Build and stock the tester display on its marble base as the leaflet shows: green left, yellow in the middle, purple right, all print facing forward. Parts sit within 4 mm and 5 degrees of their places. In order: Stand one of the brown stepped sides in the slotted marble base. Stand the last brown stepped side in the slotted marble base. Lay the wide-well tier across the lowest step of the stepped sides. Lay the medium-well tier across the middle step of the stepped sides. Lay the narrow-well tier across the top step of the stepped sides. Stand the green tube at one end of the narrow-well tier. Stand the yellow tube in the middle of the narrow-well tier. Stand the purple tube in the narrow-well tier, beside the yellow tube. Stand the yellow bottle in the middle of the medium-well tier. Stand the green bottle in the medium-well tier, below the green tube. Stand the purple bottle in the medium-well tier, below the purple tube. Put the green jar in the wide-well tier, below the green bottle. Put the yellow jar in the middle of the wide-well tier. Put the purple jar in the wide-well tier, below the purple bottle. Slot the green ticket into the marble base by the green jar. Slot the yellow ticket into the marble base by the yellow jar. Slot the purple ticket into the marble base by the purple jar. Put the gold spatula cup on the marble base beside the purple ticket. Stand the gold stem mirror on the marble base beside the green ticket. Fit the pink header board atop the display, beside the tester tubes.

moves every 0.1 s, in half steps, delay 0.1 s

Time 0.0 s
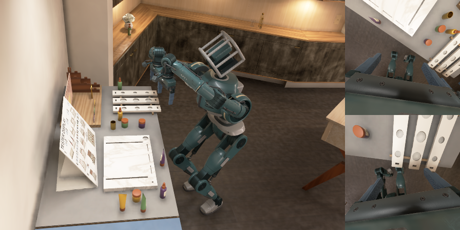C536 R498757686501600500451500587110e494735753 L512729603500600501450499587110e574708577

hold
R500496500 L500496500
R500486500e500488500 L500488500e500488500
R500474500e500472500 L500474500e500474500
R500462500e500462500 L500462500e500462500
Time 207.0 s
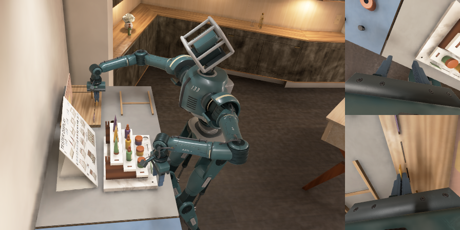C536 R410787668501600501401501484002e473721705 L509765490500600501459499591054e583702476

R570478413494500501500e503490505
R570478413496500500500
R570478413496500502500
R572480412495498503500
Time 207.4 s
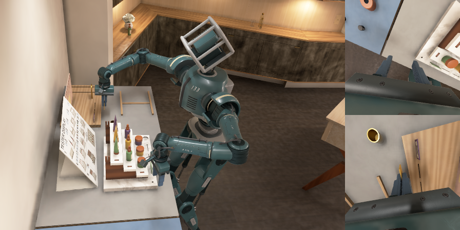C536 R425782649498600498401498484002e475719707 L509765490500600501459499591054e583702476

R572480412495498503500
R571478415496500500500
R569478416496500500500
R568478414495500503500e472500458
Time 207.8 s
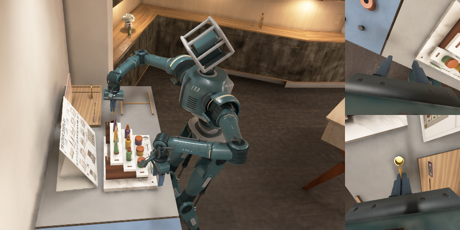C536 R440777631496600495401495483002e471720702 L509765490500600500459499591054e583702476

R570480413495500503500e468500446
R571480415496500502500e468504440
R571480415496500502500e467502429
R570482413495500503500
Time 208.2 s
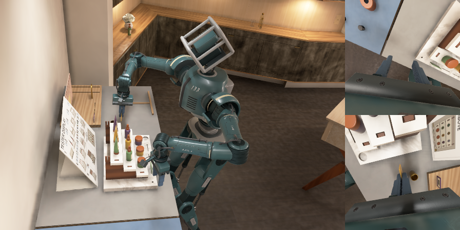C536 R454773612494599492402492484002e465721691 L509765490500600500459499591054e583702476

R570484413495500503500
R571488415495500503500
R571494415495500503500
R572498412
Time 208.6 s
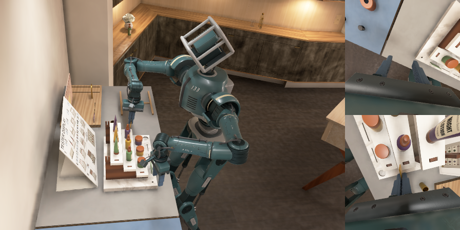C536 R469769593491599488402489484002e459722673 L509765490500600500459499591054e583702476

R572502412496500502500
R569514416495500503500
R567530419495500503500
R562548424495500503500e520524411
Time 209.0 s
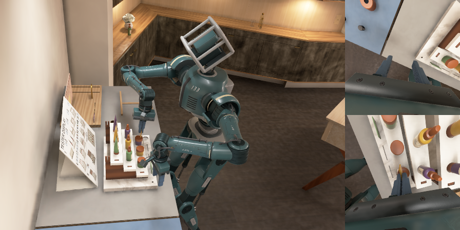C536 R485770575489598485402486485002e458724650 L509765490500600500459499591054e583702476

R557562431495500503500
R541568452
R522566473
R508560489
